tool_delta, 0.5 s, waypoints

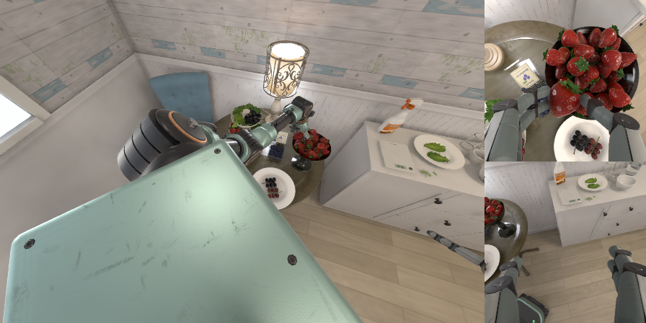R 622 513 33, 32 74 59, 88 0 -48, 126, tips 0 -75 146, 12 74 147, -12 74 147. L 308 662 584, 29 94 19, 53 1 -85, 43, tips 0 30 145, 12 -29 146, -12 -30 147. Camera 917, 0 85 53, 100 0 0

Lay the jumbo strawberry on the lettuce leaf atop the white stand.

R500500500500500500500 L445398372511483519485t500496499i500503499m500504499
